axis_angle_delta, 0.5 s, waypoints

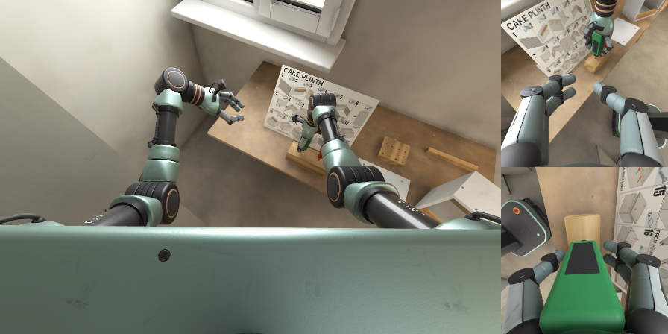R 584 -221 139, 1 1 -100, 87 -50 0, 57, tips 0 -38 145, 12 36 147, -12 36 147. L 589 44 324, 15 -75 -65, -99 -16 -4, 26, tips 0 22 146, 12 -21 146, -12 -21 147. Base. Camera 116 0 893, 42 0 -91, 1 -100 0

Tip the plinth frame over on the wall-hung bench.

right position: -0.1 0.0 2.6; gripper: 6.0; thumb: 0.0 -0.1 0.0; index: 0.0 0.2 0.0; middle: 0.0 0.2 0.0
left position: 0.0 0.0 0.0; gripper: 2.6; thumb: 0.0 0.0 0.0; index: 0.0 -0.1 0.1; middle: 0.0 0.0 0.0
base: 0.0 0.0 0.0
